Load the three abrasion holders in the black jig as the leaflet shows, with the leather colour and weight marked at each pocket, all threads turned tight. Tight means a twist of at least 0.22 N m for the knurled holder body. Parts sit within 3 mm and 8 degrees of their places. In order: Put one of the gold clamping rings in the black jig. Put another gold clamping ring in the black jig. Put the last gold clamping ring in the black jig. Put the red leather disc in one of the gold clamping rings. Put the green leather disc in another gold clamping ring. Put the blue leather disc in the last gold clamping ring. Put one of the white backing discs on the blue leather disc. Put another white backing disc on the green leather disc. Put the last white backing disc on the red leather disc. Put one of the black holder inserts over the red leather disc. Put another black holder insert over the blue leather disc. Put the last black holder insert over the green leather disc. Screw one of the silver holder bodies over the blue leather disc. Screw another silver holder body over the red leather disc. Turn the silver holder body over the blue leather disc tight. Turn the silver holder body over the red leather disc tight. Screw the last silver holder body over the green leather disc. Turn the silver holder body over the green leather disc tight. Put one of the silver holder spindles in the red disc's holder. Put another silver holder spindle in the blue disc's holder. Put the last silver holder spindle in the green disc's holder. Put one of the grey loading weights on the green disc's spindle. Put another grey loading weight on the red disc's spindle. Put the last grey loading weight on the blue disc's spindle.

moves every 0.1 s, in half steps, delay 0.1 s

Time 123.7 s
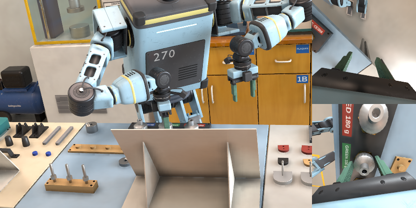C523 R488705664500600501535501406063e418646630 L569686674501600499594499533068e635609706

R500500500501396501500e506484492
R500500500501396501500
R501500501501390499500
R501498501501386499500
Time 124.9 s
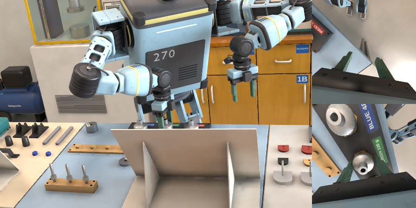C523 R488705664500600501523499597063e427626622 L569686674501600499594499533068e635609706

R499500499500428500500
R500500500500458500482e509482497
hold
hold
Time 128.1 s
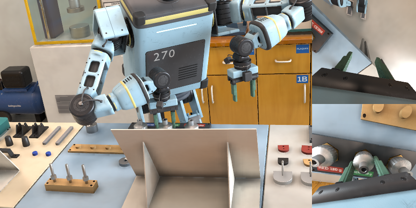C523 R488705664500600502400500507055e414666644 L569686674501600499594499533068e635609706

R500504494499560501510e503488489
R500504494499532501508
R500502497
hold
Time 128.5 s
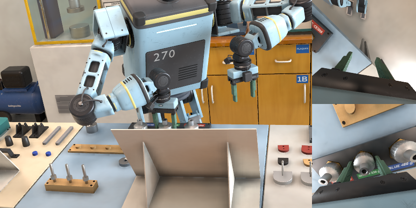C523 R488706663500600501406499534063e414665642 L569686674501600499594499533068e635609706

hold
hold
hold
R501500501500464500500e505466473
R501500501500426500500
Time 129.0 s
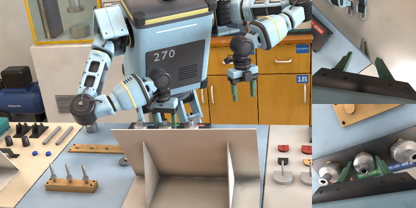C523 R488706664500600501405499531063e415662640 L569686674501600499594499533068e635609706

R501498499500402500500
R500500500501390499500e505464476
R500498500501386499500
R500500500500386500500
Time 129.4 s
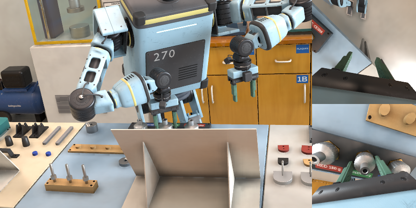C523 R488706664500600501410500456063e416654634 L569686674501600499594499533068e635609706

R500500500500386500500e509464480
R500500500503386500500
R500498500503392500500
R500500500500398500500
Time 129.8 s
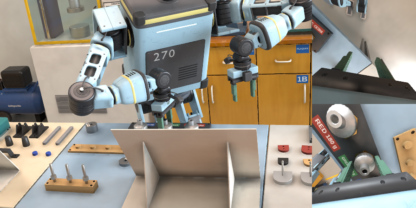C523 R488706664500600501474501403063e418647631 L569686674501600499594499533068e635609706

R501500501500396500500
R501500501501390499500
R500500500501386499500
R500500500500386500500
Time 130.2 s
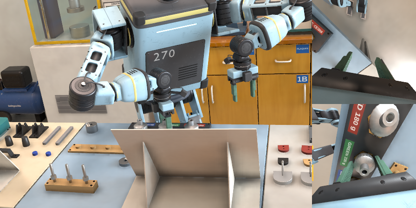C523 R488706664500600501553501415063e420641628 L569686674501600499594499533068e635609706

R500498500500386500500
R500498500500386500500e514464486
R500500500500386500500
R500500500501384501500
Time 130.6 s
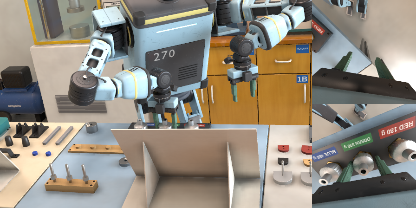C523 R488705664500600500599500485063e423634625 L569686674501600499594499533068e635609706

R500500500503386500500e517462489
R503500500501386499500
R501498501500386500500
R500498500500384500500
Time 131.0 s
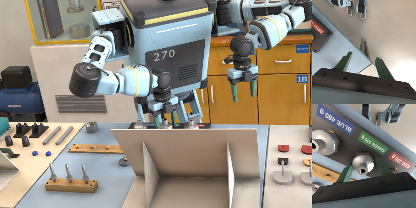C523 R488705664500600501575499566063e427626622 L569686674501600499594499533068e635609706

R500500500500384500500e523458492
R500500500500386500500
R500500500500408500500
R500500500500436500482
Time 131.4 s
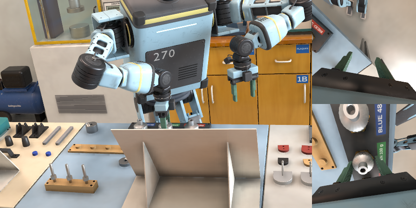C523 R488705664500600501499499600063e431618621 L569686674501600499594499533068e635609706

R500500500500464500500
hold
hold
hold
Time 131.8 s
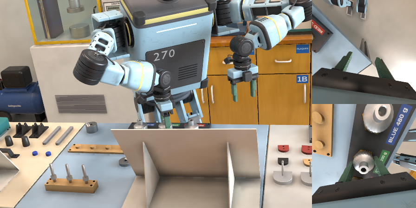C523 R488705664500600501477499597056e432617621 L569686674501600499594499533068e635609706

hold
R500500500501536501500
R499502499501574501500
R499502499500598500500e479530504
R497502500500608500500
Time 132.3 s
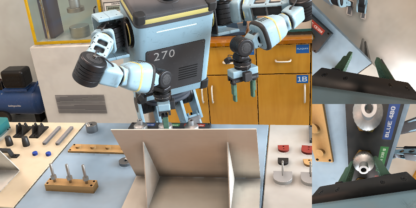C523 R488705663500600501513499599056e429621622 L569686674501600499594499533068e635609706

R499502501500614500500
R499502501500614500500
R499502501500616500500e481536510
R499502504500616500500
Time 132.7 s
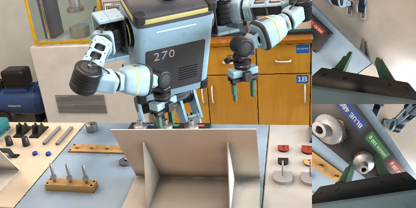C523 R488705663500600501584500555056e424629623 L569686674501600499594499533068e635609706

R500502503500614500500
R500502503500614500500
R501502504500614500500e489534511
R503502503500616500500
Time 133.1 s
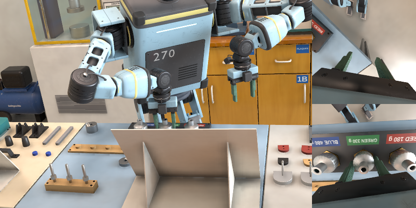C523 R487705663499600500596501471056e421637626 L569686674501600499594499533068e635609706

R503502503500616500500
R504502501499616499500
R504502501499614499500e491532514
R504502501499614499500
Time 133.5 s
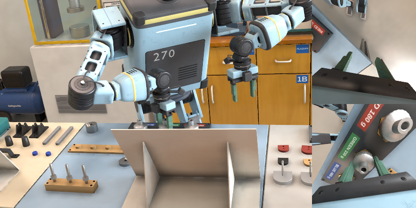C523 R487705663499600501539501408056e418644629 L569686674501600499594499533068e635609706

R506502500499614499500
R506502500499616499500
R506502497499616499500e493532518
R504502496499614499500
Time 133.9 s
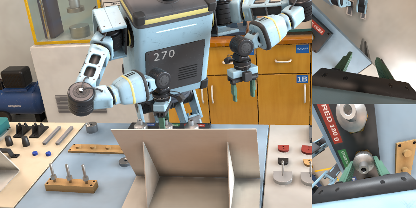C523 R487706664499600501455501411056e416652633 L569686674501600499594499533068e635609706

R504502496497616500500
R504502496497616500500
R503502494497614500500e496530521
R501502493497610500500
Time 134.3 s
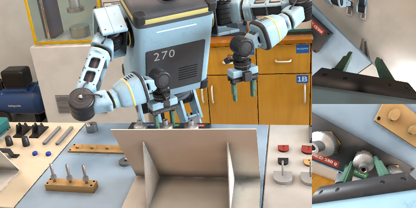C523 R487706664500600501403500476056e415659639 L569686674501600499594499533068e635609706

R501502493499588501500
R499502493499558501510
R499502493499530501508
hold
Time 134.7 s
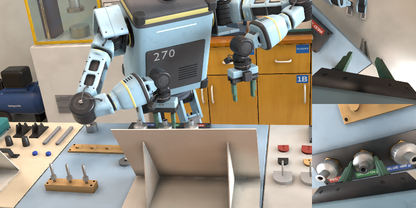C523 R488706664500600501405499533062e414663642 L569686674501600499594499533068e635609706

hold
hold
hold
R501500501500462500500
